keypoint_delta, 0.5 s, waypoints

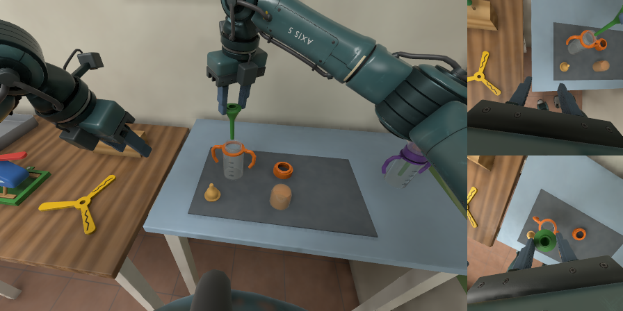R -2 241 441, -10 99 14, 84 1 54, 43. L -197 263 317, 22 90 37, 93 -9 -35, 52. Base. Camera 473, 0 67 74, 100 0 0

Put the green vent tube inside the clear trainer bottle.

R502539502504499503497499498 L499500500501500500501500500 B500500500
